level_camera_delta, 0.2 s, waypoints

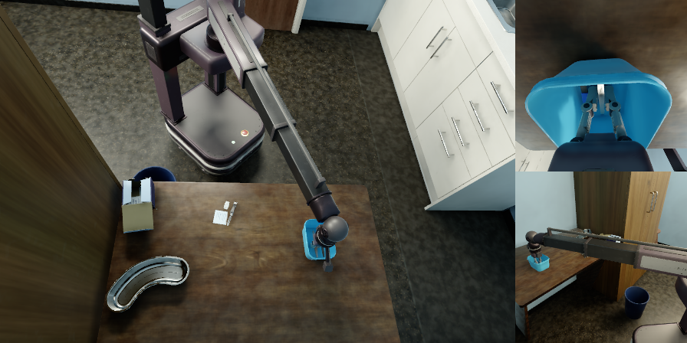R 324 1028 260, 0 100 0, -100 0 -5, 9. Camera 1818, 10 88 46, 99 -12 0

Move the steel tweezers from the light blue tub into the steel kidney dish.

R500500500500500501491
